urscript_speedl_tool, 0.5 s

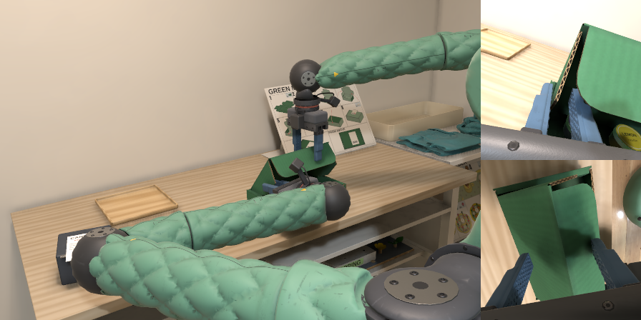R 162 401 1193, 0 100 -1, 57 -1 -82, 70. L 56 459 1112, -60 12 79, 79 -6 60, 21. Base. Camera 566, -2 33 95, 100 5 0

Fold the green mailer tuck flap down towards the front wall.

speedl(in_tool([0.000, 0.018, -0.026, 0.00, 0.00, 0.00]), a=5) # right
rq_move(93) # right
speedl(in_tool([-0.009, -0.052, -0.070, -0.10, -0.54, -0.15]), a=5) # left
rq_move(199) # left
set_base([0.000, 0.000, 0.000])
